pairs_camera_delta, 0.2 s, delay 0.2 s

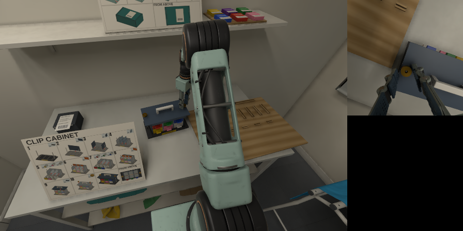R 61 -71 870, 0 67 74, -59 59 -54, 36. Base. Head -12 47. Camera 741, 0 -68 -73

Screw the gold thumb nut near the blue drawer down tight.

position x=-1 y=+1 z=-2 rotation rx=+0.1 ry=-12.7 rz=-14.1 grip=+1 | base forward=+0 left=+0 turn_left=+0.0
